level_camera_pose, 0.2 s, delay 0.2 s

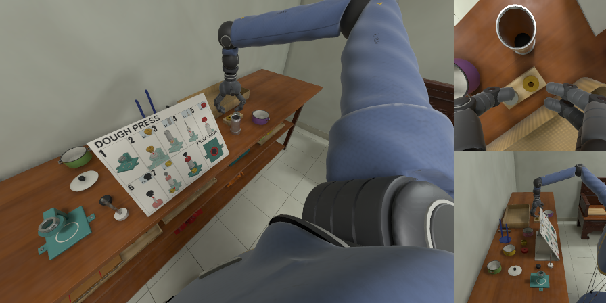R 13 476 770, 0 100 0, -100 0 -8, 52, tips 0 -38 161, 15 37 163, -15 37 163. Base. Camera 1353, 0 73 69, 100 0 0
R503619442500600500400500492052t500500500i500500500m500500500 B500500500

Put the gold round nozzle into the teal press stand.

R503629442500600500400500492046t500503498i500497498m500497498
